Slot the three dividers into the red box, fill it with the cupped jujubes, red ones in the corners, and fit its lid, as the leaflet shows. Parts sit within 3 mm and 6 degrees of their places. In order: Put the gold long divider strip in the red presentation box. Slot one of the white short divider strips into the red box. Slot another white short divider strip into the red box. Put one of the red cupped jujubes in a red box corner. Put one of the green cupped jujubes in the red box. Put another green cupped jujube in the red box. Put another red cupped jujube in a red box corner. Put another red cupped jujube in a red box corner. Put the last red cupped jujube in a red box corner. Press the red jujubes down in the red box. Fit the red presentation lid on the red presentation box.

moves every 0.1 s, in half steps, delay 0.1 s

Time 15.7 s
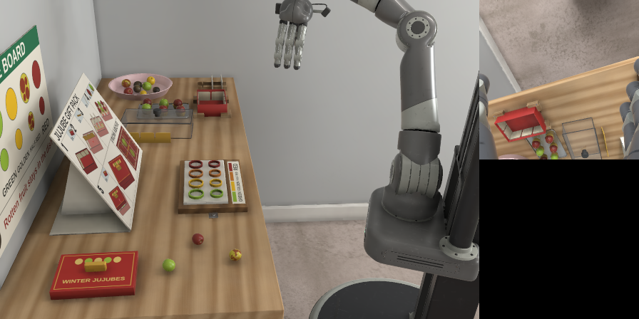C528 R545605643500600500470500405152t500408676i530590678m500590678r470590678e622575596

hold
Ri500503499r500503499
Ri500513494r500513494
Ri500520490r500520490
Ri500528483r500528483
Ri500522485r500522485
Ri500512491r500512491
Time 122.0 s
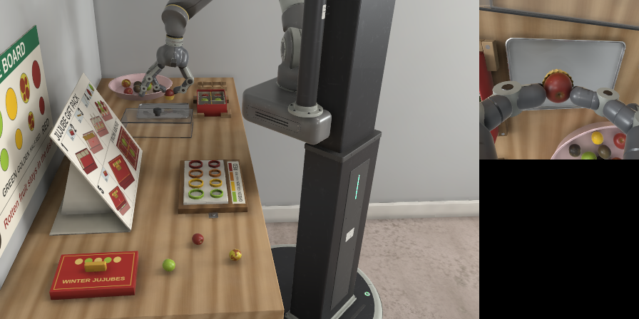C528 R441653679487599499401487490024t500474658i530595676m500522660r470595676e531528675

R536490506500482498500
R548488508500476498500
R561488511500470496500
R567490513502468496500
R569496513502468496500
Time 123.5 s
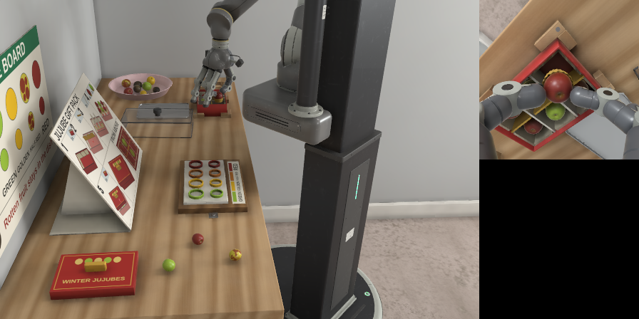C528 R484660686496600496435494424024t500474658i530595676m500522660r470595676e562527675

R498522498500500500500t500503498m500495498r500499500
R498512498t500501499m500498499r500499500
R500504500t500499500m500501500r500501500
Rt500498500m500502500r500501500
Ri500502499m500503500r500502499
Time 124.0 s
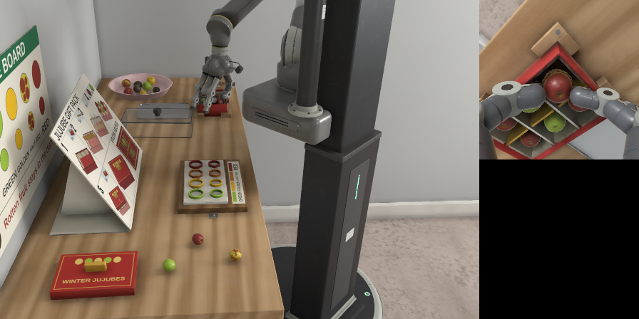C528 R484663685496600496435494424025t500474658i530595676m500522660r470596676e560529677

Rt500499500i500515492r500515492
Ri500517491r500520489
Ri500516490r500519488
Ri500515489r500513490
Rt500501500i500513490r500509492
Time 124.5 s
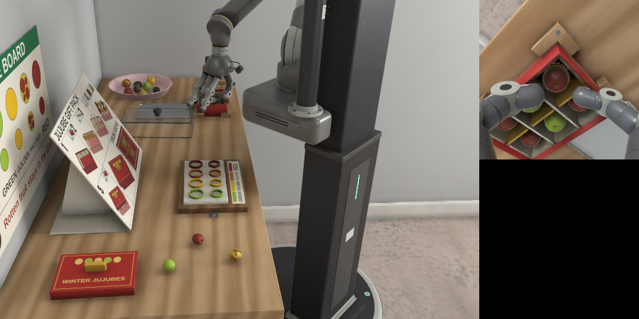C528 R484663685496600496435494424029t500473658i530614665m500524660r470617663e560529677

Rr500507494
R500498498i500505496
R500484500i500503498r500503498
R500470500
R500466500
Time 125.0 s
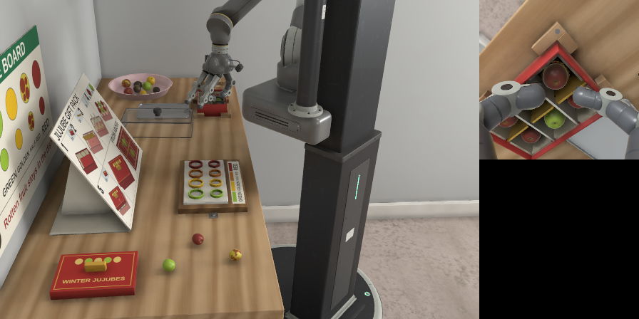C528 R484660686496600496435494424028t500473658i530625657m500524660r470625657e561528676

R500468498e511488487
R500482500
R500494500
hold
hold
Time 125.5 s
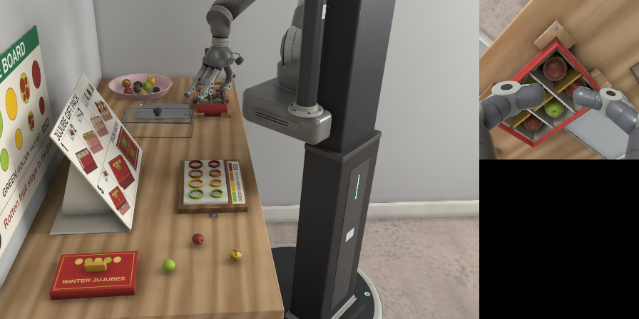C528 R484655685496600496435494424028t500473658i530625657m500524660r470625657e563525673

Rt500499500
Rt500492508m500508507
Rt500473519m500528517
Rt500453520m500551519
Rt500445510m500555509
Rt500462502
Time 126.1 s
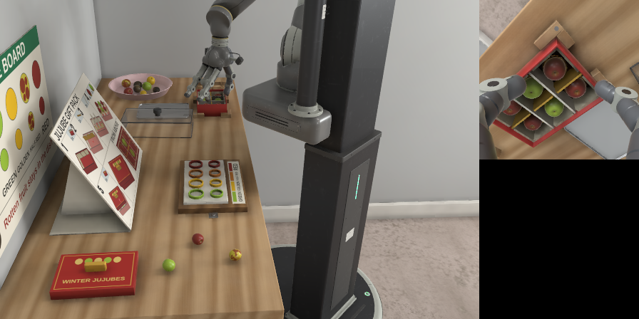C528 R484655685496600496435494424099t500441678i530625657m500563680r470625657e563525673

Rt500480498m500518497
Rt500489497
hold
Rt500500498m500495500
R500500500500504500500t500503499
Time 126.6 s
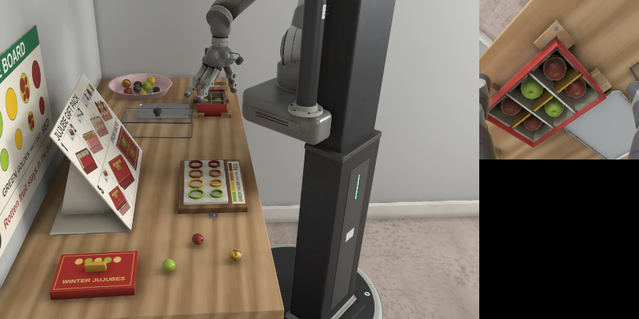C528 R484655685496600496435494424152t500410676i530625657m500589678r470625657e563525673

R498500500500510500500t500504500m500495500
R494500500500518500500t500504500m500496500
R492500498500524500500t500504500m500495500
R490500498500530500500t500504500m500496500
R490500498500534500500t500503500m500496500
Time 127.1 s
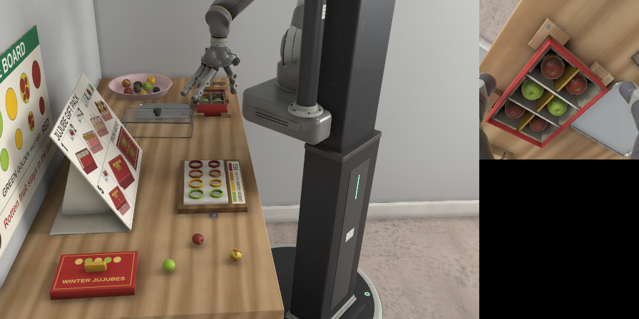C528 R483655685496600496424494436141t500416676i530625657m500581678r470625657e561524672

R490500498500534500500t500503500m500496500
R490500498500534500500t500503500m500496500e490498498
R490500498500534500500t500503500m500496500
R490500498500534500500t500503500m500496500
R490500500500534500500t500503500m500496500
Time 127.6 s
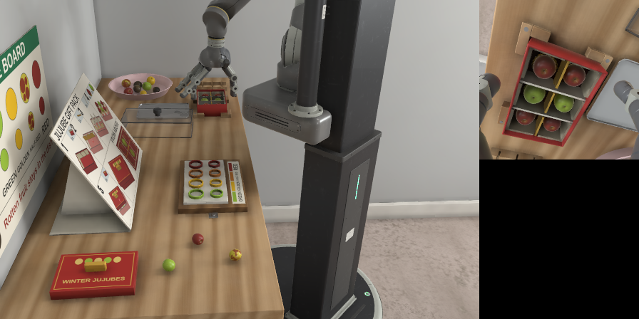C528 R480655685495600498407495464131t500420676i530625657m500575678r470625657e558523672

R488500499500534502500t500503500m500496500
R490502498500534502500t500503500m500496500
R490502498500534500500t500503500m500496500
R490500498500534500500t500503499m500496500
R490500498500534500500t500503499m500496500
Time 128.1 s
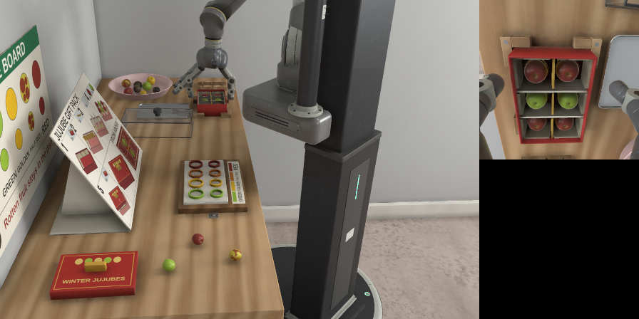C528 R477656685494600500400494497120t500425677i530625657m500569678r470625657e553520670

R490500498500534500500t500503500m500496500e486496497
R488500499500534500500t500504500m500496500e488498499
R490500498500532502500t500504500m500496500
R492500498500530502500t500504500m500495500
R494500498500522500500t500504500m500495500
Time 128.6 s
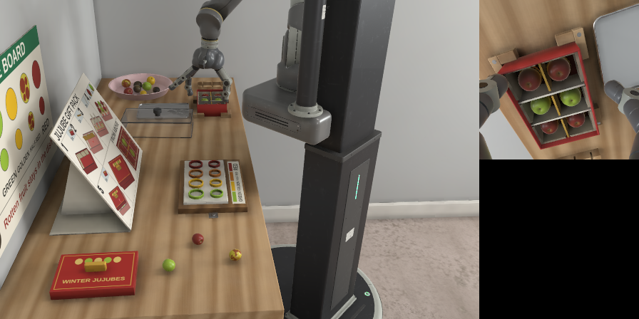C528 R474656684494600502405494530110t500430676i530625657m500563678r470625657e549519668

R494500500500514500500t500504500m500495500
R498500500500508500500t500504500m500495500
R500500500t500504500m500495500
Rt500504500m500495500
Rt500505500m500495500
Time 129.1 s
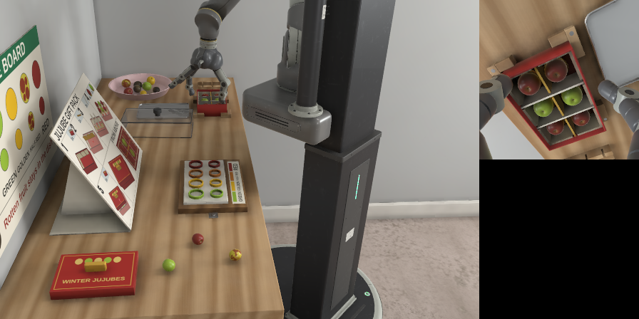C528 R473656684494600502408494539098t500435676i530625657m500556678r470625657e546518668

Rt500505500m500495500
Rt500505500m500495500
Rt500504500m500495500
Rt500504500m500495500
Rt500504500m500495500
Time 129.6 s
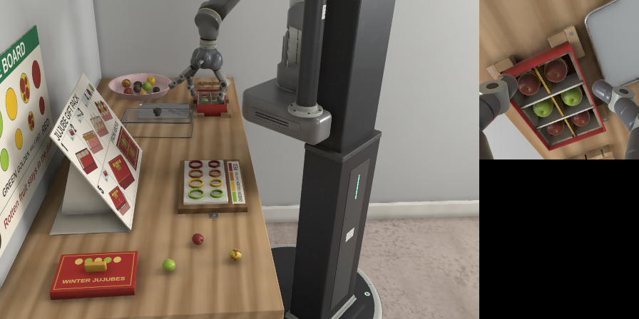C528 R473656684494600502408494539085t500441676i530625657m500549678r470625657e546518668

Rt500504500m500495500
Rt500505500m500495500
Rt500505500m500495500
Rt500505500m500495500
Rt500505500m500495500
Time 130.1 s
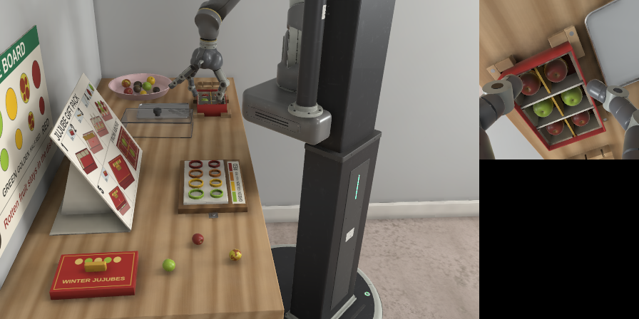C528 R473656684494600502408494539072t500447676i530625657m500542678r470625657e546518668

Rt500505500m500495500
Rt500505500m500495500
Rt500505500m500495500
Rt500505500m500495500
Rt500505500m500495500
